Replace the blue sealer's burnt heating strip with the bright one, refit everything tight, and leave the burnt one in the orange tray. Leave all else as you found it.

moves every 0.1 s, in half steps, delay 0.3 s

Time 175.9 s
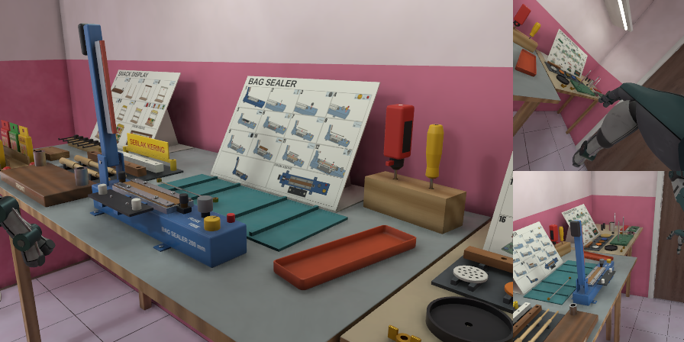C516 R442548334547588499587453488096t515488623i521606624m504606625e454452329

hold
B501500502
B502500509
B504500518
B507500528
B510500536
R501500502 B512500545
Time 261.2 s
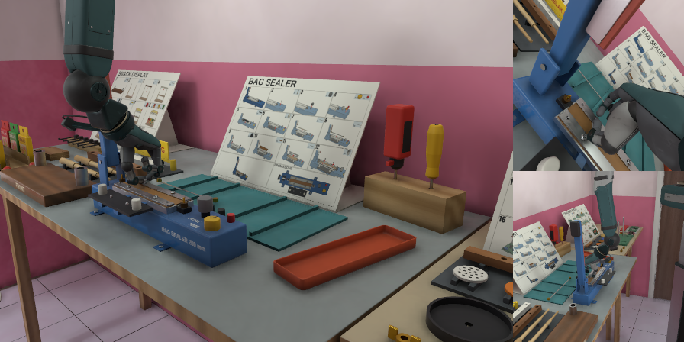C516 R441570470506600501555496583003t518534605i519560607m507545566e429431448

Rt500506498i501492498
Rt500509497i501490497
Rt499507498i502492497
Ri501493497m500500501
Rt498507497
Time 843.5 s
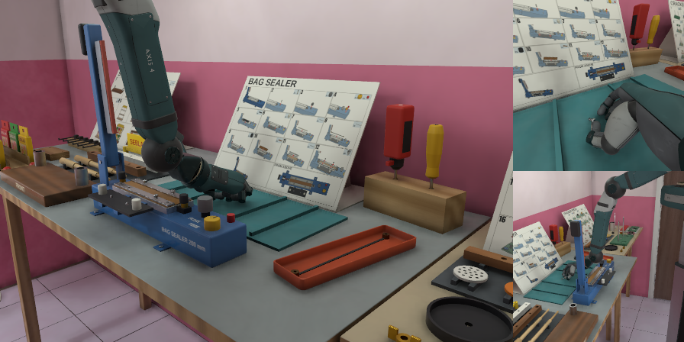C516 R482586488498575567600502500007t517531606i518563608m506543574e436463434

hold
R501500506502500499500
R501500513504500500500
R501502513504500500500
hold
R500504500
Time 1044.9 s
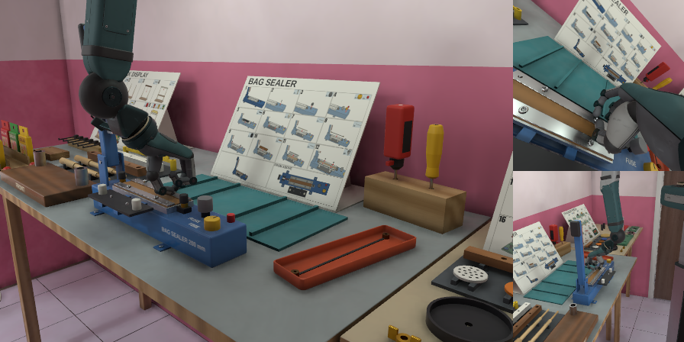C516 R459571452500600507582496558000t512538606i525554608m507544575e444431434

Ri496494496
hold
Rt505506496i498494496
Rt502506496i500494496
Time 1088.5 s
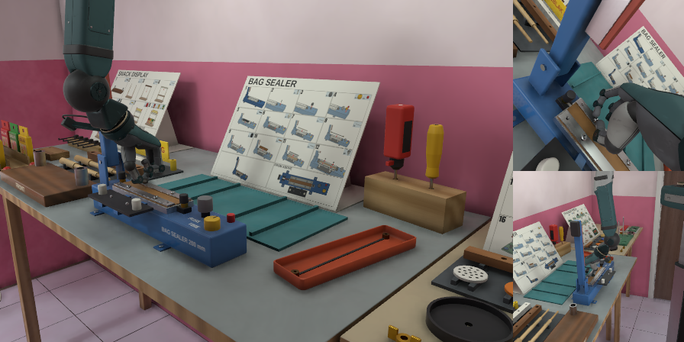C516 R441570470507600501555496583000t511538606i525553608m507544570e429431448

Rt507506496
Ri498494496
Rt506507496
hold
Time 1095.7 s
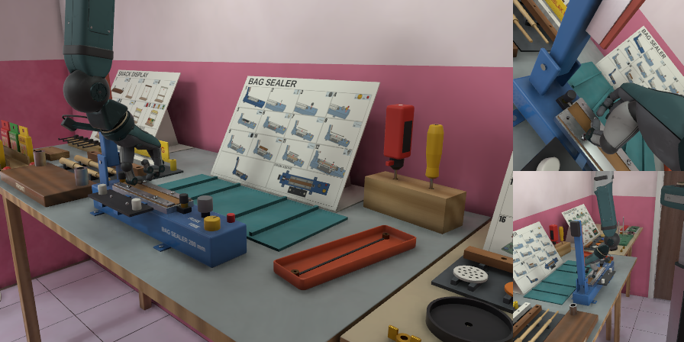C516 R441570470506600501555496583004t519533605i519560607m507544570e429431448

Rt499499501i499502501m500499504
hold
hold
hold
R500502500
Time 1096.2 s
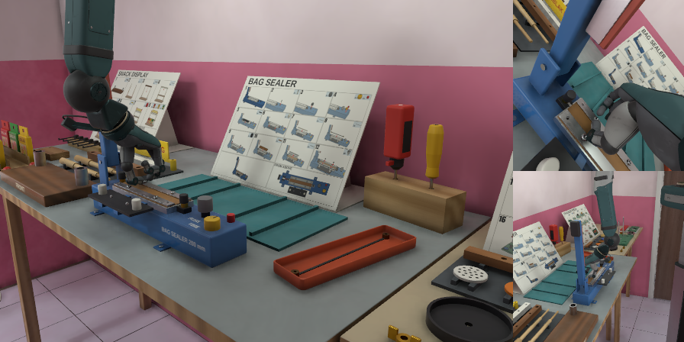C516 R441570470506600501555496583004t518533606i519561608m507543573e429431448

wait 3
Rt500505500i500495500
hold
Ri500494500
Rt500497500i501494500
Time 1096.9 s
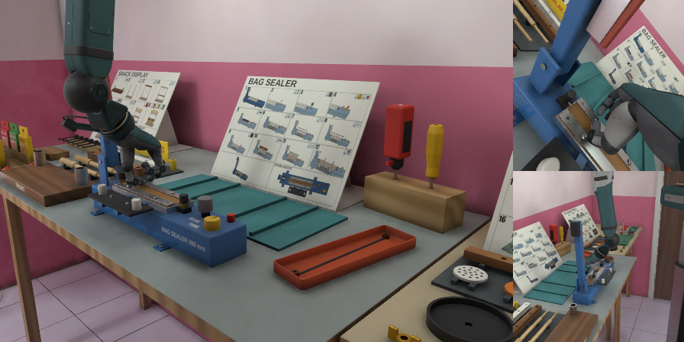C516 R441571470506600501555496583005t518533606i518562608m507543574e429431448

Ri501494500
R500500500t500499499i500498498
Rt501503498i501498497m500500498
Rt501506497i501497496m500500497
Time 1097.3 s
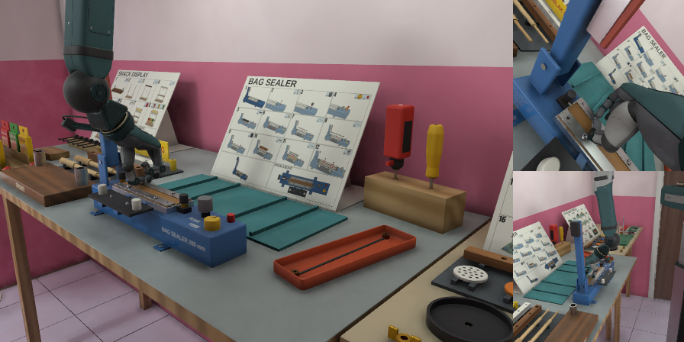C516 R442571470507600501555496583000t517534607i519555609m507543574e429431448

Rt501504498
Rt500503499m500500497
Rm500500497
Rt500504499i501494497m500500497
Rm500500497
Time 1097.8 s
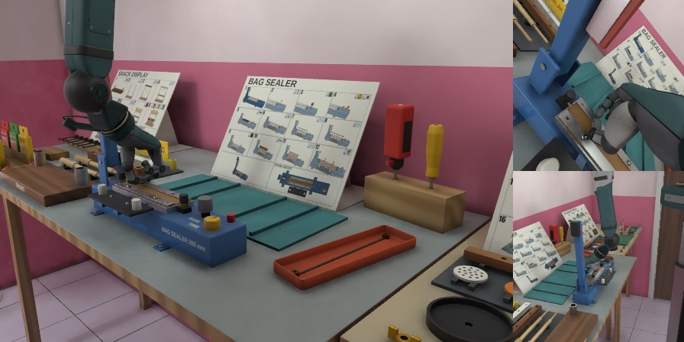C516 R442571470506600501555496583000t518536605i519555607m507543571e429431448

Rm500500497
hold
Rm500500497
hold
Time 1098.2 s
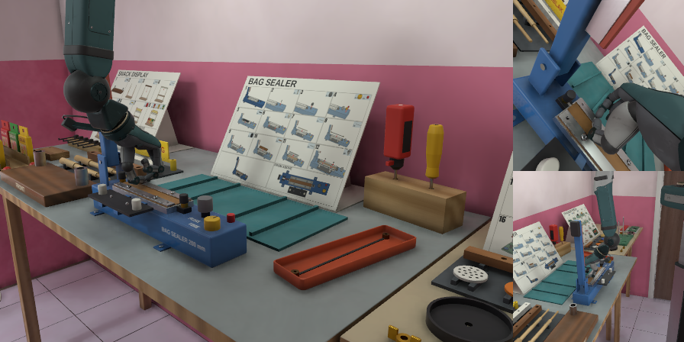C516 R442570470506600501555496583000t518536605i519555608m507543567e429431448

hold
Rm500501498
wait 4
Rt501505498i501496498m500500501
Rt500499499i500503499m500500502
Rt500497500i501505500m500500503
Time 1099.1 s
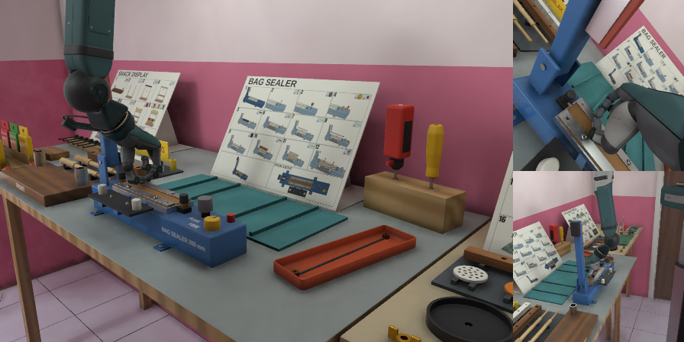C516 R441570470506600501555496583000t518536605i519555608m507544563e429431448

Rt497497500i502504500
Rt494499501i506501501m500500502
Rt491501500i507498500m500500502
Rt493502500i506497500
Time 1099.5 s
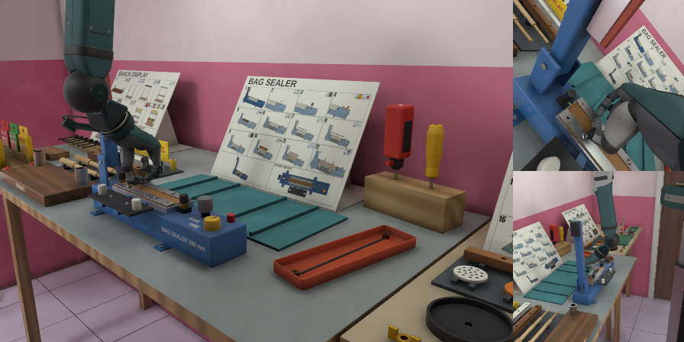C516 R441571470506600501555496583001t518535605i520558607m507544565e429431448

Rt497503499i501495499m500500502
Rt503506499i498493498
Rt506508498i495491497
Rt507506499
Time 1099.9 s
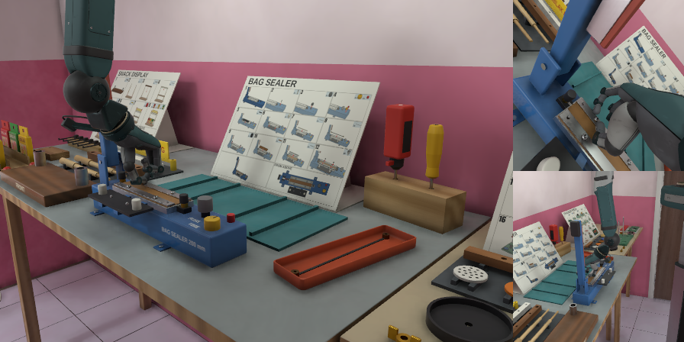C516 R441571470506600501555496583000t509535605i527557608m507544567e429431448

Ri496495498m500500501
hold
Rt505506497
Rt506506496i497494496
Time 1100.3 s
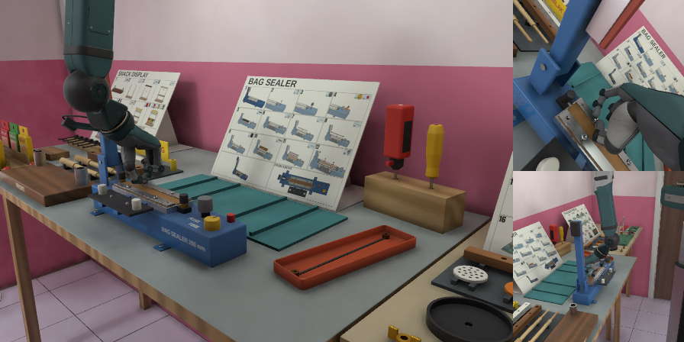C516 R441570470506600501555496583000t512538606i525553608m507544568e429431448

hold
Rt506506496i497494496
Rt506507496
hold
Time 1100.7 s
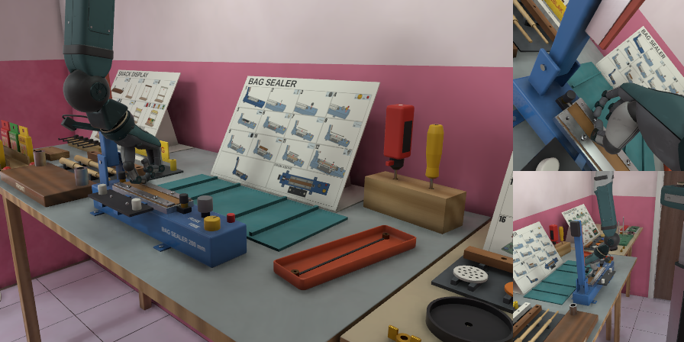C516 R441570470506600501555496583000t514537606i523554608m507544569e429431448

Rt502500499i498500499
Rt502498499i499503499
Rt502497499i499505499
Rt500498500i501504500
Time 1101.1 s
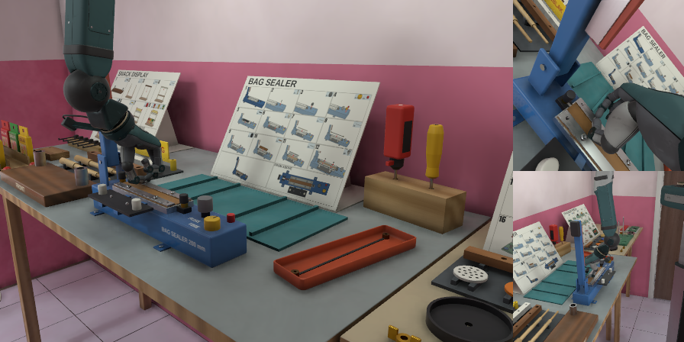C516 R442570470506600501555496583000t518536606i519555608m507544569e429431448

Rt495499500i504502500
Rt491501500i508499500
Rt490502500i508497500
Rt494503500i505496500
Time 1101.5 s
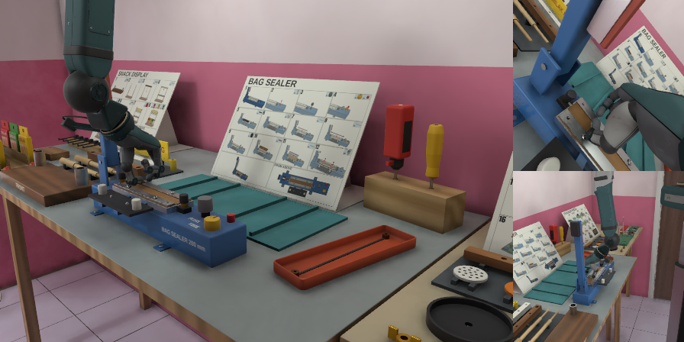C516 R441571470506600501555496583003t520534605i519559607m507544569e429431448

Rt499505500i499494499
Rt504507498i495492497
Rt506508498i495491497
Rt506505499i497494498
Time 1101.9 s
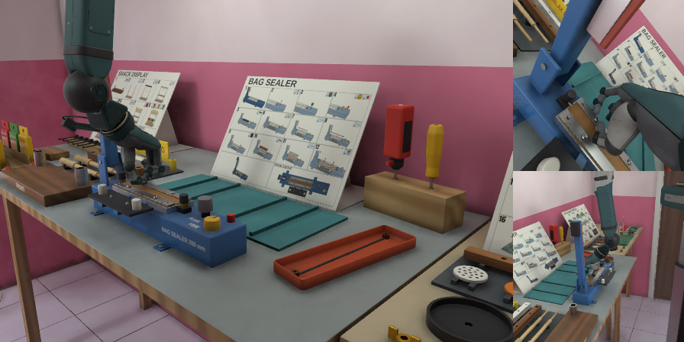C516 R441571470506600501555496583000t510537605i527555607m507544569e429431448

Rt505505498i497494497
Rt506505497
Ri496495496
Rt507506496
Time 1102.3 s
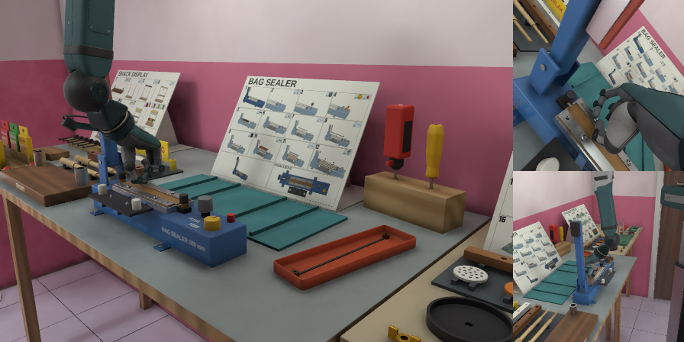C516 R442570470507600501555496583000t512538606i525553608m507544569e429431448

Ri497494496
Rt505507496
Rt505507496m500500501
hold
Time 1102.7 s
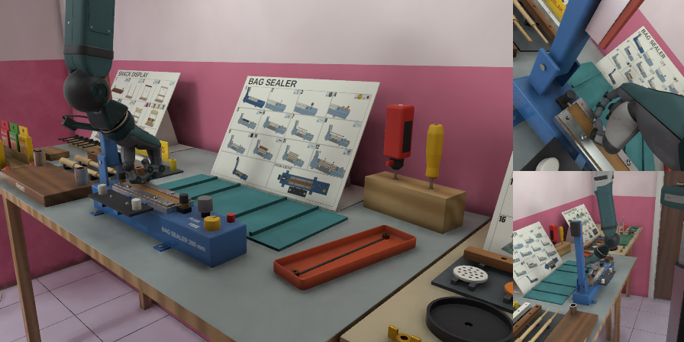C516 R442570470506600501555496583000t516537606i521555609m507544569e429431448

Rt503499499i499502499
Rt503497499i499505499
Rt501497499
Rt496498500i502503500
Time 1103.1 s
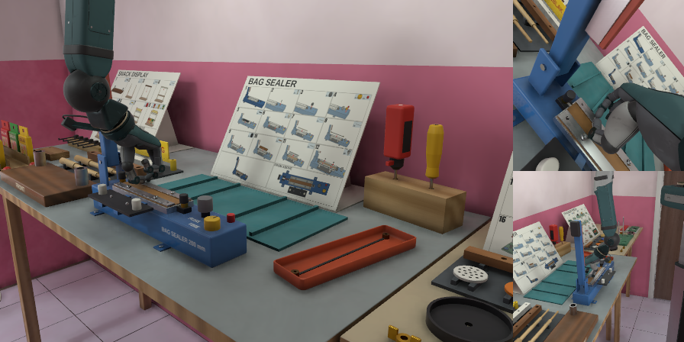C516 R441570470506600501555496583000t518536606i520555608m507544570e429431448

Rt492500500i506500500
Rt490501500i509497500
Rt492502500i506496500
Rt498504500i502495499
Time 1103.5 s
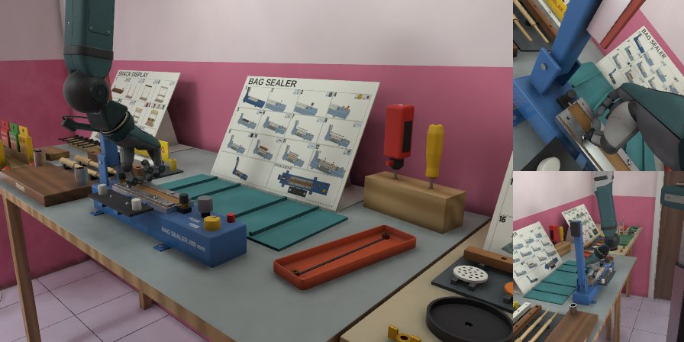C516 R441571470506600501555496583003t518534605i520560608m507544570e429431448

Rt503507499i497493498
Rt506509498i495491497
Rt506506499
Ri496495497
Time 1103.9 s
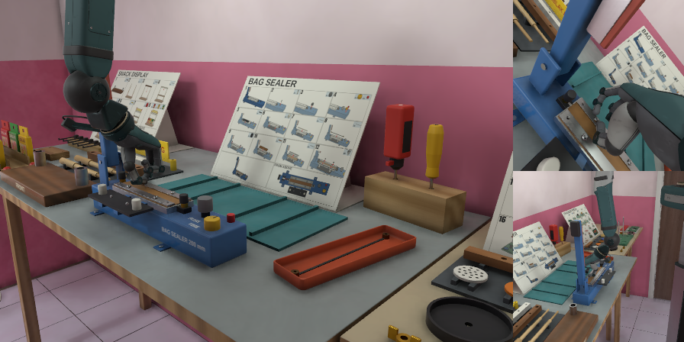C516 R441571470506600501555496583000t510537605i527555607m507544570e429431448

Rt506505497
Rt506506496
Rt506506496i497494496
hold
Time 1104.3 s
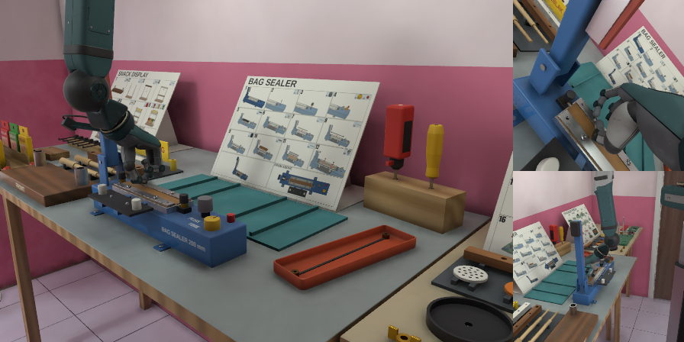C516 R441570470506600501555496583000t513538606i524554608m507544570e429431448

Rt506507496
Ri499494496
Rt505507496
Rt502499499i498501499
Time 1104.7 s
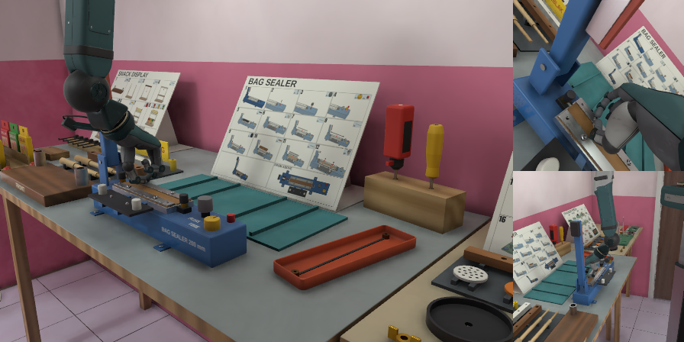C516 R441570470506600501555496583000t516537606i521555608m507544570e429431448

Rt502498499i498504500
Rt502497499i499505500
Rt499498500i501504500
Rt494499500i505501500
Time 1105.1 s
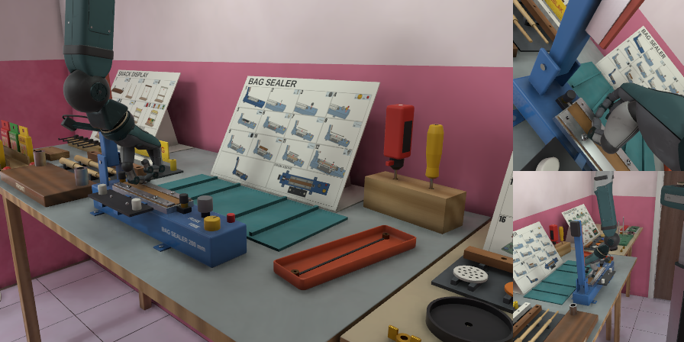C516 R441570470506600501555496583000t519536605i519556608m507544570e429431448

Rt490501501i508498500
Rt490502500i508496500
Rt495503500i504495499
Rt501506499i499493498
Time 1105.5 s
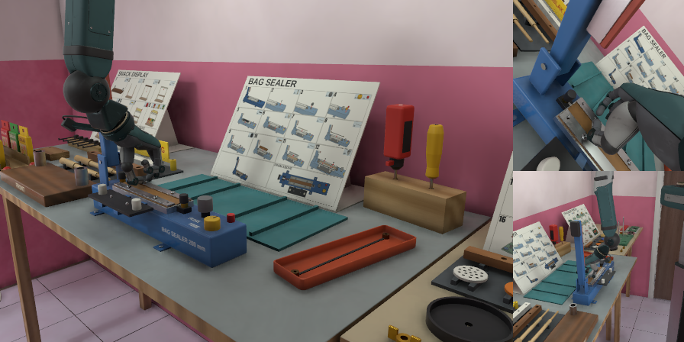C516 R441571470506600501555496583002t515534605i523559608m507544570e429431448

Rt505508498i495492497
Rt507506498i495493497
hold
Ri497494497
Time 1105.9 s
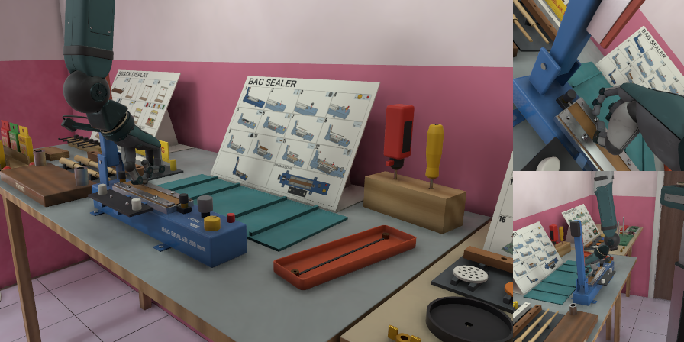C516 R441571470506600501555496583000t510538605i526553607m507544570e429431448

Rt505506497
Ri497494496
Rt505506496
Rt505506496i496494496
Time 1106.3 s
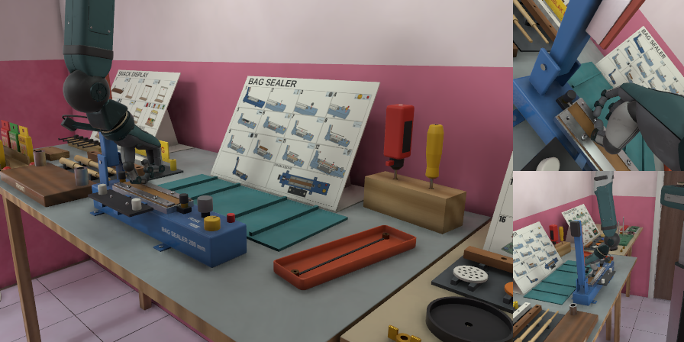C516 R441570470506600501555496583000t514537606i524554608m507544570e429431448

Rt505507496
hold
Rt502500499i500500499
Rt502499499i500502499
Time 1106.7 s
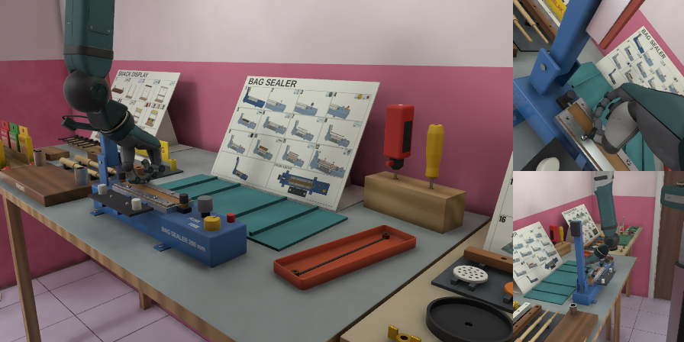C516 R441570470506600501555496583000t517537606i520555608m507544570e429431448

Rt502497499i500505499
Rt500497500
Rt495498500i503503500
Rt491500500i507499500
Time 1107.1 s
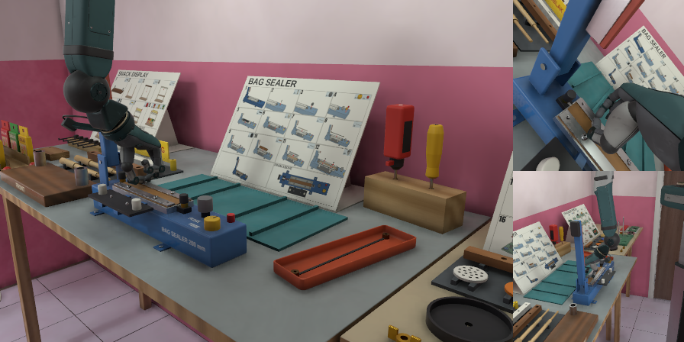C516 R441571470506600501555496583000t520536605i519556607m507544570e429431448

Rt490502500i509497500
Rt493503500i506496500
Rt499505500i501494500
Rt504507499i496492498
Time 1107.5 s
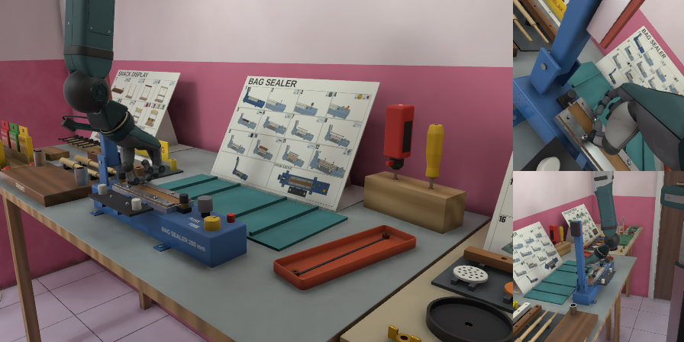C516 R441571470506600501555496583003t514534605i523559607m507544570e429431448

Rt506508498i495491497
Rt506505498
Ri496495497
Rt506505497
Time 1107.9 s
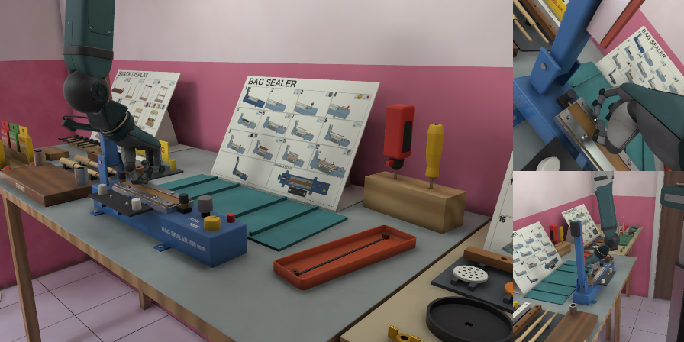C516 R441571470506600501555496583000t511538605i526553607m507544570e429431448

hold
Rt506506496i497494496
Ri497494496
Rt506507496
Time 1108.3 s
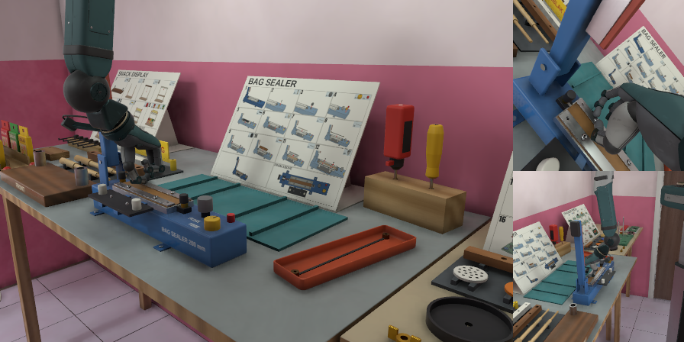C516 R441570470506600501555496583000t514537606i524554608m507544570e429431448

hold
hold
Rt502499499i499501499
Rt502498499i499504499
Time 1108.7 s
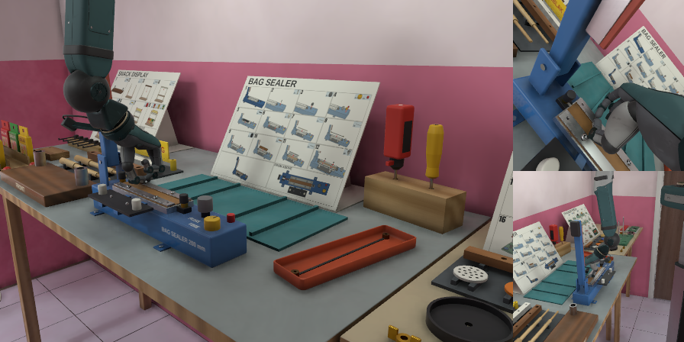C516 R441570470506600501555496583000t518537606i520555608m507544570e429431448

Rt502497499i499505499
Rt498498500i502504500
Rt493499500i506501500
Rt489501500i508497500
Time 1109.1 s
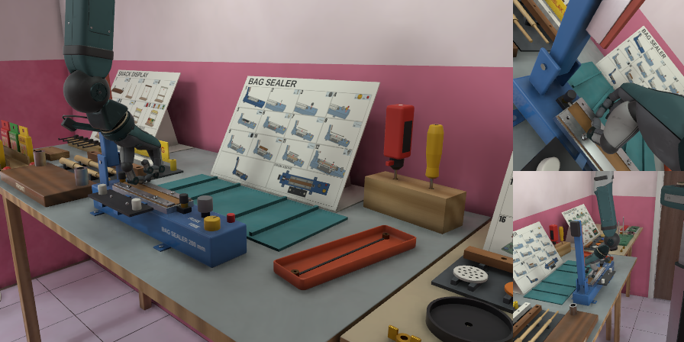C516 R441571470506600501555496583000t520536605i519557607m507544570e429431448

Rt491502500i507496500
Rt496504500i502495500
Rt502506499i498493498
Rt506508498i495492497
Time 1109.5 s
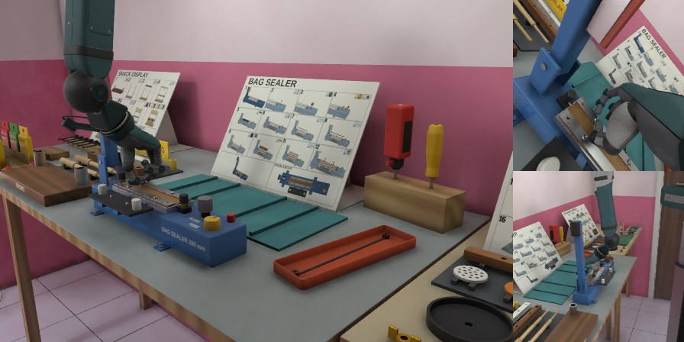C516 R441571470506600501555496583001t512535605i525558607m507544570e429431448

Rt507506498
hold
hold
Rt505506497i496494496
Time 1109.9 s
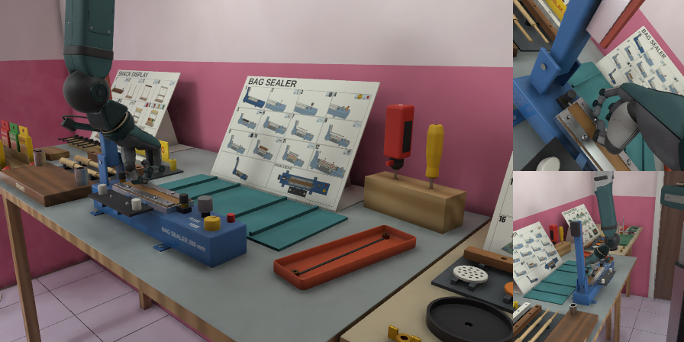C516 R441571470506600501555496583000t511538605i525553607m507544570e429431448

Rt505506496
Rt505506496
Rt506506496i498494496
hold
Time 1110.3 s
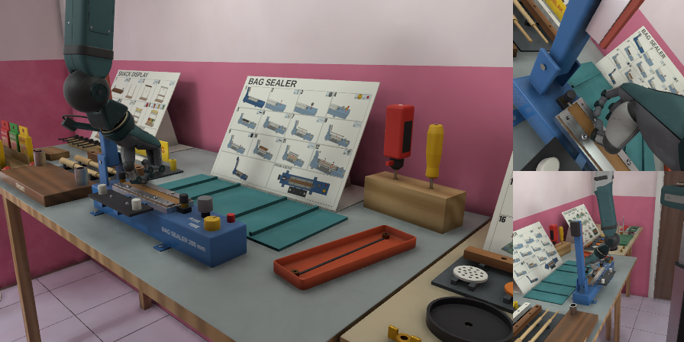C516 R441570470506600501555496583000t514537606i523554608m507544570e429431448

Rt505507496
Rt502500500i499500500
Rt501498499i499503499
Rt501497499i499505500
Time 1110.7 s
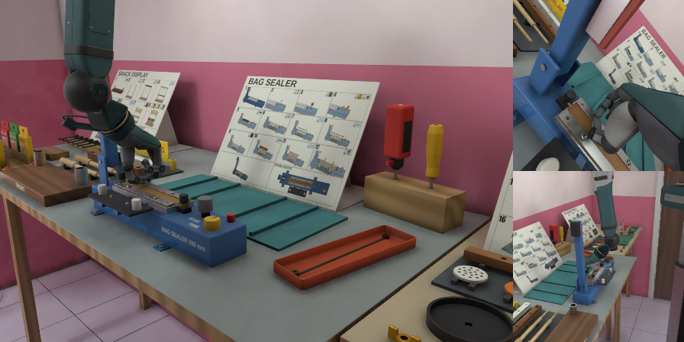C516 R442570470506600501555496583000t518536606i519555608m507544570e429431448

Rt499497500i501504500
Rt495499500i504502500
Rt491501500i508498500
Rt490502500i508497500
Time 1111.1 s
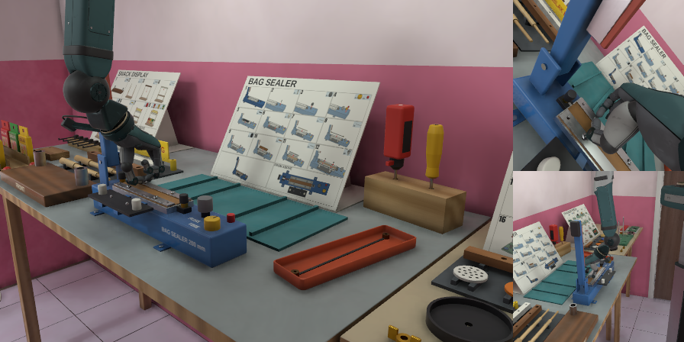C516 R441571470506600501555496583002t520535605i518559608m507544570e429431448

Rt494503500i505496500
Rt500505499i500494498
Rt505508498i496492497
Rt506508498i495491497
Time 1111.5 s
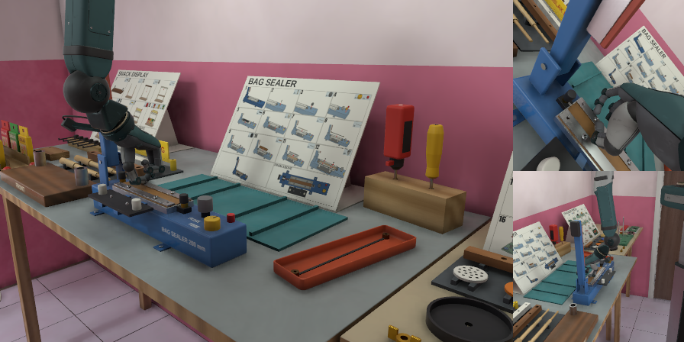C516 R441571470506600501555496583001t510535605i527557608m507544570e429431448

Rt505505499i496494498
Rt505505498i496495497
Rt506505497
hold
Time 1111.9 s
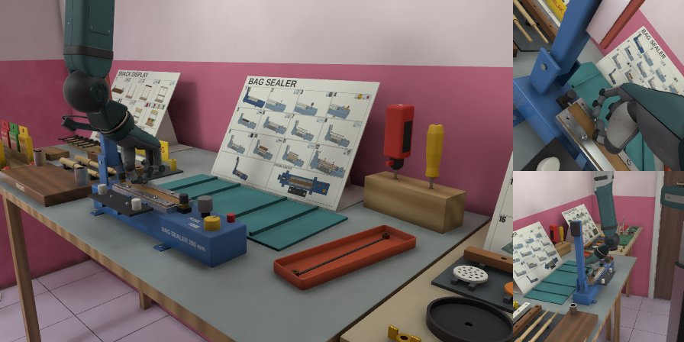C516 R441570470507600501555496583000t512538606i526553608m507544570e429431448

Rt507506496i497494496
Rt507506496
Ri497494496
Rt505507496
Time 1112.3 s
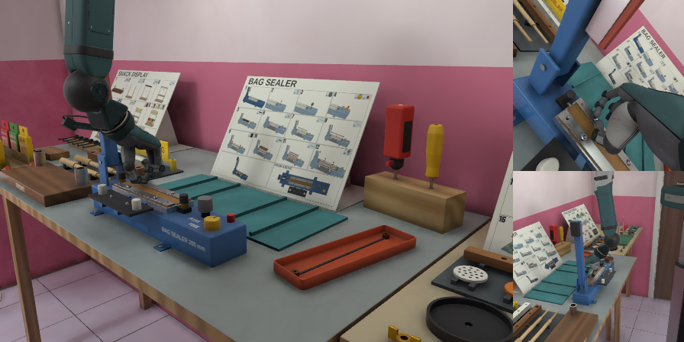C516 R442570470506600501555496583000t513537606i523554608m507544570e429431448

hold
Rt502499499i499502499
Rt502498499i499505500
Rt501497499
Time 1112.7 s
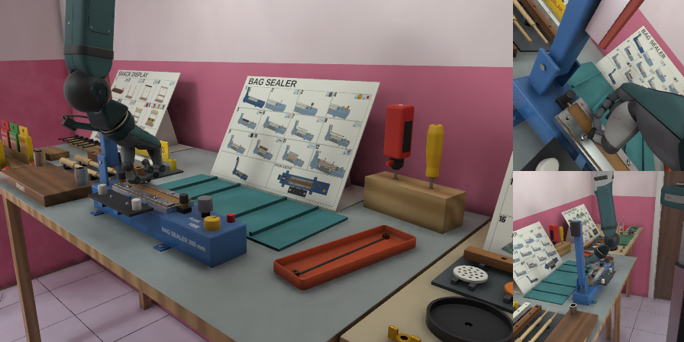C516 R442570470506600501555496583000t518536606i519555608m507544570e429431448

Rt497498500i503503500
Rt493500500i507500500
Rt490501500i509497499
Rt492502500i506496500
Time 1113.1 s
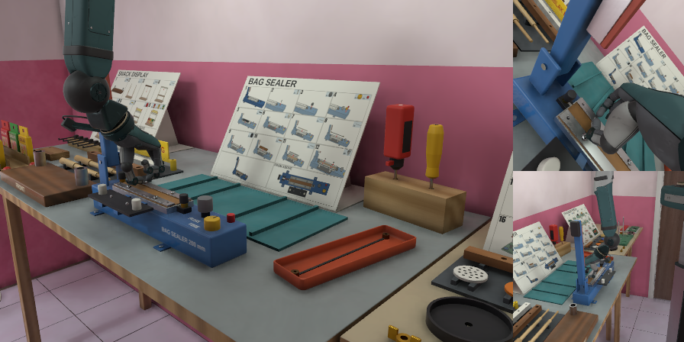C516 R441571470506600501555496583002t519534605i518559608m507544570e429431448

Rt497504500i501495499
Rt503507499i497493498
Rt506509498i495492497
Rt506506499
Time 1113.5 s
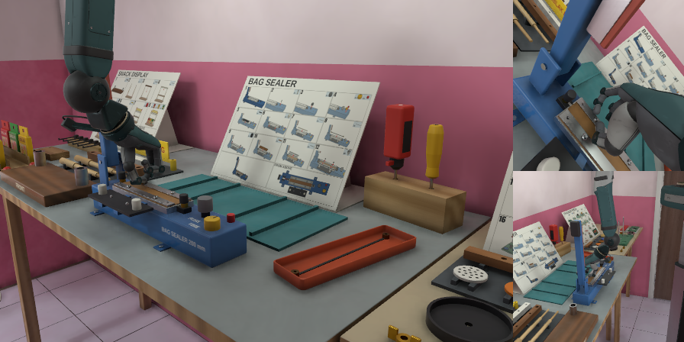C516 R441571470506600501555496583000t510535605i527556608m507544570e429431448

Rt506505498
Rt506505497
Ri497494496
Rt506506496
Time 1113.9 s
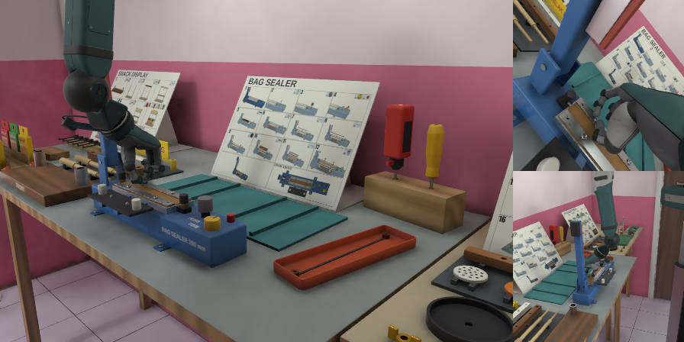C516 R441570470506600501555496583000t512538607i524554608m507544570e429431448

Ri497494496
Rt506507495i497494496
hold
Rt505507496
